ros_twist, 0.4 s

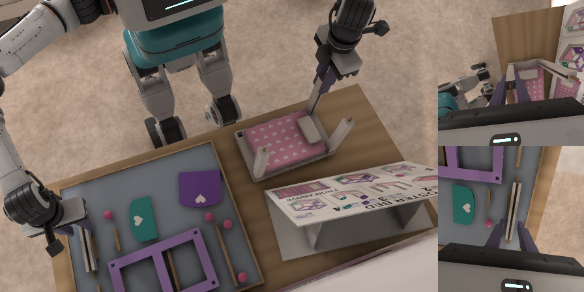R 522 -463 61, 0 0 -100, -9 -100 0, 36. L 455 257 169, 0 -1 -100, 100 -7 0, 21. Base. Camera 823 -191 963, -37 15 -92, 41 91 -1

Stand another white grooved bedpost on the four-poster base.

right_twist: {linear: {x: 0.000, y: -0.002, z: -0.046}, angular: {x: 0.00, y: 0.00, z: 0.00}}
right_gripper: {position: 0.036}
left_twist: {linear: {x: 0.002, y: -0.001, z: 0.000}, angular: {x: 0.00, y: 0.00, z: 0.00}}
left_gripper: {position: 0.036}
cmd_vel: {linear: {x: 0.000, y: 0.000}, angular: {z: 0.000}}
